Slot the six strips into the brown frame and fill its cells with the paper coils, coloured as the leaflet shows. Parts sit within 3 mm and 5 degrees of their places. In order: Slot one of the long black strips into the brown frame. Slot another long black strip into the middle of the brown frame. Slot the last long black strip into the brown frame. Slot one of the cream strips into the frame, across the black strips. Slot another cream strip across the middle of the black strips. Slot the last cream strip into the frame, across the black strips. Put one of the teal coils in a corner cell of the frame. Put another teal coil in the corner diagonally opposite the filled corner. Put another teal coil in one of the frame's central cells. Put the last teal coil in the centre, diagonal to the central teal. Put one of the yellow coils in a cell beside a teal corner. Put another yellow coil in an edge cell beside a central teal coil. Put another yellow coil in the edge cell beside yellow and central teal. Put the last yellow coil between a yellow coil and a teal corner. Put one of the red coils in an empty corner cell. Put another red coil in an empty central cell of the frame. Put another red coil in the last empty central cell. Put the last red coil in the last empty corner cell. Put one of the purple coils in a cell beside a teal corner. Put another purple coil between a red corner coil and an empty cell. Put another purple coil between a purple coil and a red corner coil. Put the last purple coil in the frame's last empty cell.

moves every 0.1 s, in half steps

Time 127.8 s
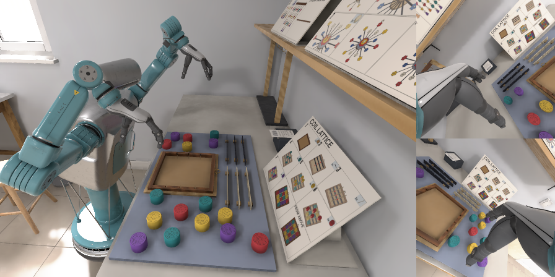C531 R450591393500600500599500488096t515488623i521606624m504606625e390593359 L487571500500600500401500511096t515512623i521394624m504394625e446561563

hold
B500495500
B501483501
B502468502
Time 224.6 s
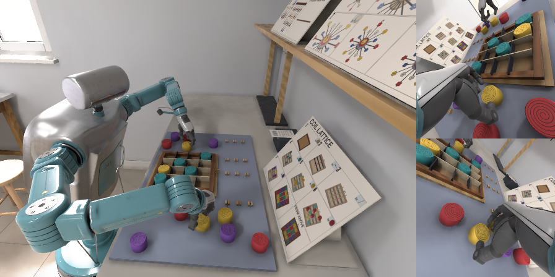C531 R496644368499600500556500583033t515513609i515580610m506543574e416602330 L475644478500600500434500575032t515486609i515420610m506456574e443603568

R500506500
R502512500500500498500
R502516500
R500512502
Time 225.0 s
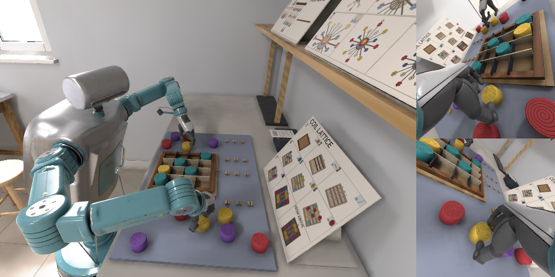C531 R496646368500600500556500583033t515513609i515580610m506543574e416603329 L475644478500600500434500575032t515486609i515420610m506456574e443603568

R500506502
R500502500
hold
hold
Rt501505497i501495498
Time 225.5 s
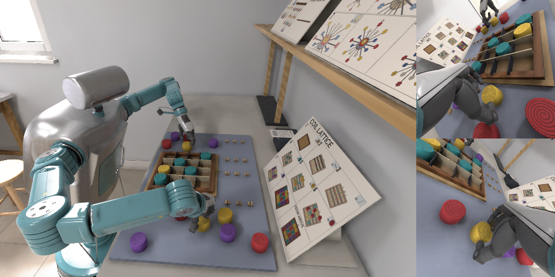C531 R496647368500600500556500583033t515514609i515579610m506543574e416603329 L475644478500600500434500575032t515486609i515420610m506456574e443603568

R500500500500502500500t502511497i502490498
Rt500501500i500499499
Rt500500499i500499499
Rt500501499i500497499
Rt501504498i501495498m500500497
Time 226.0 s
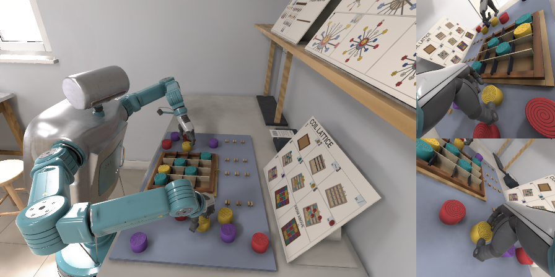C531 R496647368500600500557500582025t516518607i516574607m506543574e416603329 L475644478500600500434500575032t515486609i515420610m506456574e443603568

hold
R500494500t500504499m500500497
R501468504t500505499i501495499m500500497
R501442515m500500497
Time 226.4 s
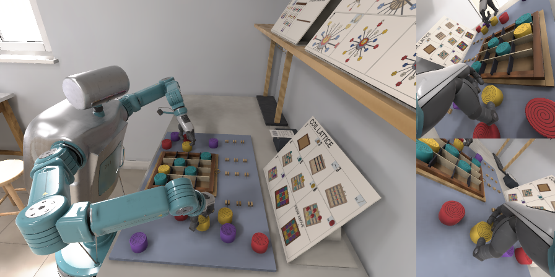C531 R496645368500600500557500582025t516519607i517574607m506544570e416603329 L475644478500600500434500575032t515486609i515420610m506456574e443603568

R500434543500502500500t500506499i501494499m500500497
R500442570500504502500
R501464591m500500497e520470521
R502486599500502500500e523474524
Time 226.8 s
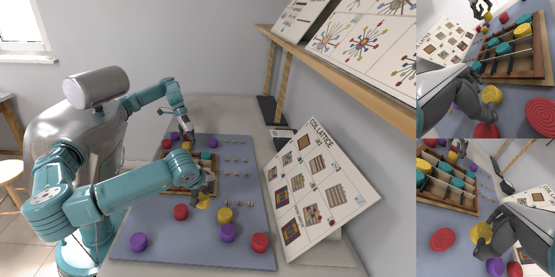C531 R496633381500600500558500581025t516519607i517574608m506544567e420597333 L475644478500600500434500575032t515486609i515420610m506456574e443603568

R501498603502504500500m500500497e527476527
R500498605
R500500605500504500500
R500502605m500501499
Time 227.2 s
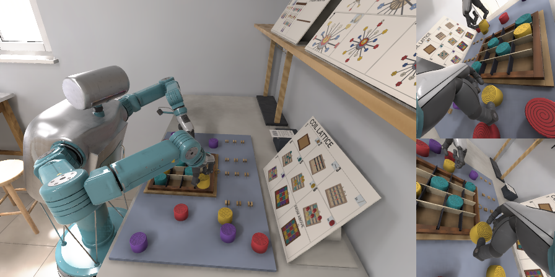C531 R496633403499600500561501580025t516519607i517574608m506544564e427592340 L475644478500600500434500575032t515486609i515420610m506456574e443603568

R501500603500504498500e537476546
R500504598e535476551
R500514580502502499500e529484542
R501522556e522494530
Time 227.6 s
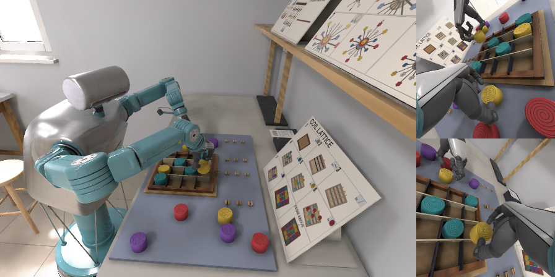C531 R496634423500600500562500578025t516519607i517574608m506545563e434588350 L475644478500600500434500575032t515486609i515420610m506456574e443603568

R499516529
hold
hold
hold
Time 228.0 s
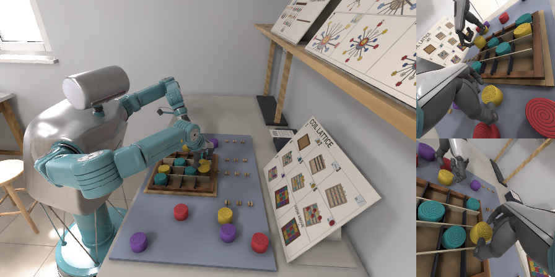C531 R496636427500600500562500578025t516519607i517574608m506545563e436587352 L475644478500600500434500575032t515486609i515420610m506456574e443603568

R503508497505500505500 L502508500
R507520497508500510500 L502516500
R507530497506500510500 L502518500
R502532499 L500512500
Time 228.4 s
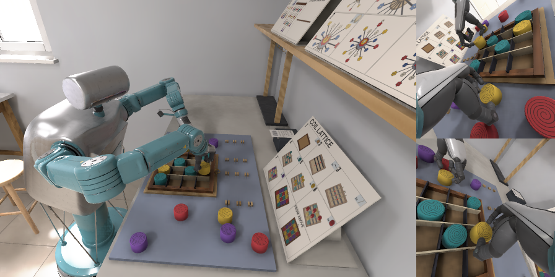C531 R497640426495600504562500578025t516519607i517574608m506545563e437591352 L476647478500600500434500575032t515486609i515420610m506456574e443604568

R500532500 L500506500
R500530500
R500520500
hold
